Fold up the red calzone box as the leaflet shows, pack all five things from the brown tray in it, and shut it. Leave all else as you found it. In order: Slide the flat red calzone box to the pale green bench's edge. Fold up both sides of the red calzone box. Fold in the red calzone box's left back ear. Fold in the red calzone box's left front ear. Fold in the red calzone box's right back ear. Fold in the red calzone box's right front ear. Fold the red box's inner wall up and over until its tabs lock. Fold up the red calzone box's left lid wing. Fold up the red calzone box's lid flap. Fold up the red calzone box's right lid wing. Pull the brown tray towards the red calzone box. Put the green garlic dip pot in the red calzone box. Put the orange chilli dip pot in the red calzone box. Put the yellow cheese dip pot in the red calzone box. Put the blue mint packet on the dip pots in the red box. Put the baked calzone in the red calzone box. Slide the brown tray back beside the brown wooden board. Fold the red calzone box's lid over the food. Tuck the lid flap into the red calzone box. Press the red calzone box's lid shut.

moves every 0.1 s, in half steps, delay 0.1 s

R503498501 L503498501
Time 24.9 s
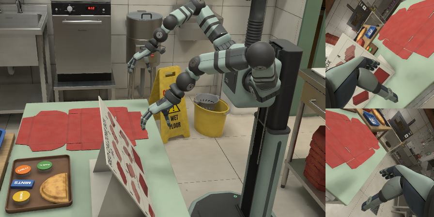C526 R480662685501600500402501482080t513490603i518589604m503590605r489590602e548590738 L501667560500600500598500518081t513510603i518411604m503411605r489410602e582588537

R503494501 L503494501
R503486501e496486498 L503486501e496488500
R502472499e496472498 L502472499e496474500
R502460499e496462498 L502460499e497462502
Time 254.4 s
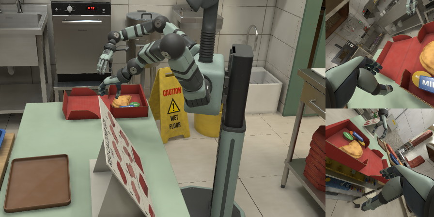C526 R434678720494598480472479406080t512489603i518589604m503589605r489590602e504617747 L450671635487599511594516470050t512492605i518430605m503430605r490429602e513594570

L540498544493536500500t500502500i500497500m500497500r500497500e478518490
L536500537494532501500e481514495
L521500520t500501500i500499500e487510498
hold
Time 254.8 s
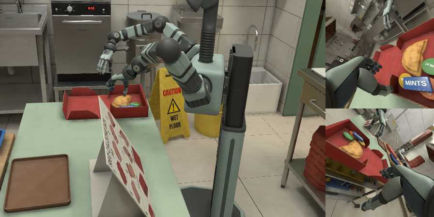C526 R434678720494598480472479406080t512489603i518589604m503589605r489590602e504617747 L458671644488599508583514446055t513494605i518427605m503427605r490426602e510597568

L503498501500500500500
hold
hold
R504498500 B500500501
R505498501 L501500502500502500500 B500499502
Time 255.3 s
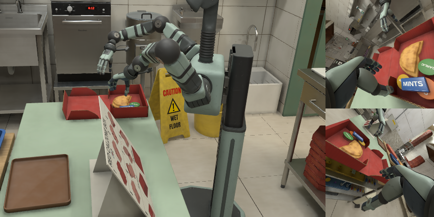C526 R434678720494598480472479406080t512489603i518589604m503589605r489590602e504617747 L458671645488599508582514444056t513495605i518426605m503426605r490426602e509598568

R505500504500502500500 B500499504
R506500506 L500498504500502500500 B499499505
R507500508500502500500 L499498505500502500500 B499498506
R510498508500504500500 L500498507500504500500 B499498507
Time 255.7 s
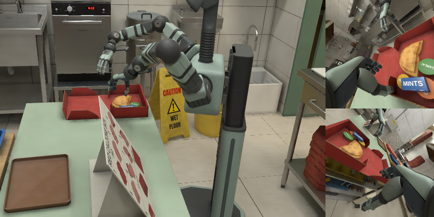C526 R434678720494598480472479406080t512489603i518589604m503589605r489590602e504616747 L458671645488599508582514444056t513495605i518426605m503426605r490426602e510598568

R510498513500504500500 L499498510500504500500 B500498509
R510498513500504500500 L498500508500504500500 B499497510
R510500513500504500500 L496500509500504500500 B499496512
R512500516500506500500 L498498513500504500500 B499496513
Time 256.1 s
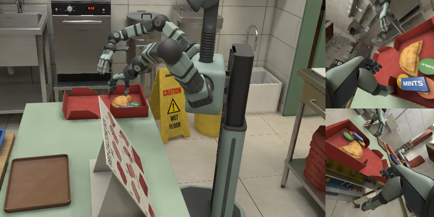C526 R434678720495598480472479406080t512489603i518589604m503589605r489590602e504615747 L458671645489599508582514444056t513495605i518426605m503426605r490426602e511598569

R513498518501506502500 L497498515500506500500 B499496514
R511498519500506500500 L496500514500506500500 B499496515
R511498519500506500500 L496498514500506500500 B499496516
R515498521500506500500 L496498516500508500500 B498496517
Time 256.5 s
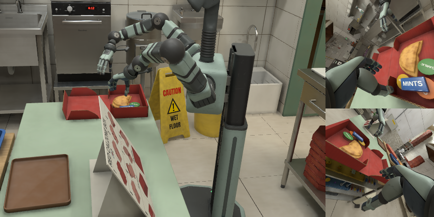C526 R434678720494598480472479406080t512489603i518589604m503589605r489590602e503613747 L458671645489599507582514444056t513495605i518426605m503426605r490426602e514598570

R516498523500506500500 L496500516500508500500 B498495518
R517498525500508500500 L497498518501508502500 B498494519
R515498526500508500500 L495498519501508502500 B499494519
R515500526500508500500 L493500520500508500500 B499494520
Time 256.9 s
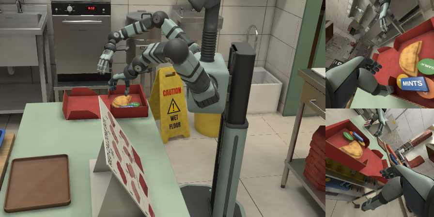C526 R434678720494598480472479406080t512489603i518589604m503589605r489590602e502611747 L458671645488599508581514444056t513495605i518426605m503426605r490426602e517598571

R516500528500508500500 L493500520500508500500 B498494521
R518498527500508500500 L493498520502508499500 B498494522
R521496527501510502500 L496498521502510499500 B498494523
R519498528503510501500 L494498522500510500500 B498494524
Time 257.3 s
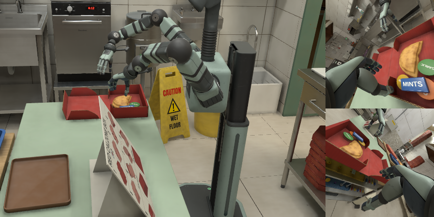C526 R434678720494598480472479407080t512489603i518589604m503589605r489590602e501607748 L458671645489599508582514444056t513495605i518426605m503426605r490426602e521598573

R520500530502510499500 L493500523500510500500 B498493524
R518500531500510500500 L493498523500510500500 B498493524
R518498531500510500500 L494500525500510500500 B498493524
R521498532500510500500 L494498525501510502500 B498493525
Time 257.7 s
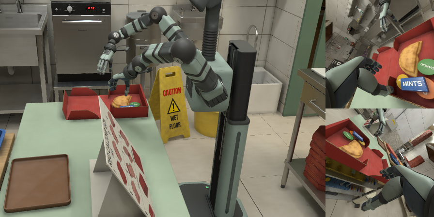C526 R434678720494598480471479406080t512489603i518589604m503589605r489590602e500605747 L458671645489599508581513444056t513495605i518426605m503426605r490426602e524599575

R521498532500510500500 L494498522501510502500 B498493526
R520498530500510500500 L493498523500510500500 B498493525
R520498530500510500500 L493500523500510500500 B498493525
R521498532500508500500 L493500523500510500500 B498493525
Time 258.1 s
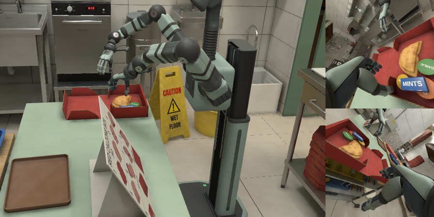C526 R434678720494598480471479407080t512489603i518589604m503589605r489590602e498603747 L458671645489599508581514444056t513495605i518426605m503426605r490426602e528599578

R519498533500508500500 L494498525500510500500 B498493525
R520498530500510500500 L493498523500510500500 B498493525
R520498530500510500500 L494500522500510500500 B498493525
R520498530500510500500 L494500522501510502500 B498493525
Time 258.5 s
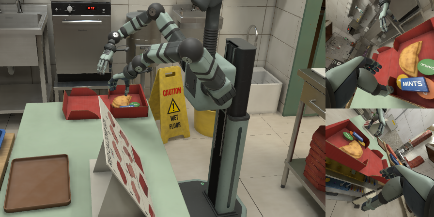C526 R434678719494598480472479406080t512489603i518589604m503589605r489590602e496600747 L458671644489599507581513443056t513495605i518426605m503426605r490426602e532600582

R520498530500510500500 L494498522501508502500 B498493524
R518498531502510499500 L494498522500508500500 B498493524
R518500531502508499500 L494498522500510500500 B498494523
R519498528500508500500 L494498522500510500500 B498494522
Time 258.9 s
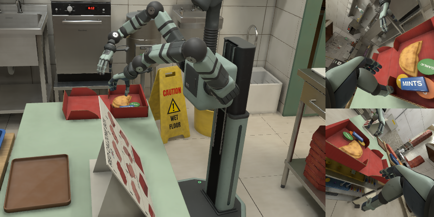C526 R434678720494598480472479406080t512489603i518589604m503589605r489590602e495598747 L458671644488599507582514444056t513495605i518426605m503426605r490426602e535600584

R520498526500508500500 L495500519502508499500 B498494522
R517498525500508500500 L495498519500508500500 B498494522
R515498526500508500500 L495500519500508500500 B498494521
R515498526500508500500 L495500519501508502500 B498494520
